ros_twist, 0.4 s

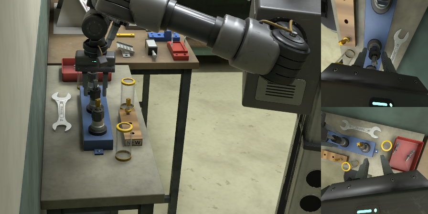R 575 -136 178, 30 30 -91, 71 -71 0, 34. L 551 58 98, 0 0 -100, 97 23 0, 42. Base. Camera 210 1352 786, 10 -87 -48, -99 -15 7

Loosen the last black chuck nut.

right_twist: {linear: {x: 0.000, y: 0.000, z: 0.000}, angular: {x: 0.00, y: 0.00, z: 0.00}}
right_gripper: {position: 0.034}
left_twist: {linear: {x: -0.001, y: 0.000, z: -0.001}, angular: {x: 0.00, y: 0.00, z: -1.36}}
left_gripper: {position: 0.042}
cmd_vel: {linear: {x: 0.000, y: 0.000}, angular: {z: 0.000}}
